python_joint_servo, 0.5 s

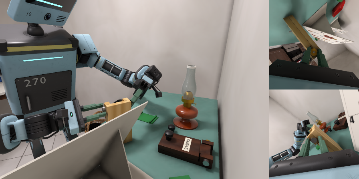R joints 73 30 -69 100 128 -12 148, 517 67 1018, 28 96 1, 77 -21 -61, 29. L joints 61 43 -26 93 108 -69 -110, 554 194 1023, 21 -90 -39, 62 -19 77, 22. Torso joints 448. Base. Camera 983 -201 1283, -68 65 -33, 70 72 -1
right.servo_j([1.278, 0.520, -1.200, 1.743, 2.234, -0.216, 2.577])
right.gripper.move(0.029)
left.servo_j([1.067, 0.751, -0.452, 1.619, 1.877, -1.211, -1.926])
left.gripper.move(0.022)
torso.move(0.448)
base.move(0.000, 0.000, 0.000)

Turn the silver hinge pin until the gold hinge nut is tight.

right.servo_j([1.160, 0.471, -1.038, 1.743, 1.934, -0.327, 1.916])
left.servo_j([1.064, 0.750, -0.452, 1.618, 1.878, -1.210, -1.927])
left.gripper.move(0.000)
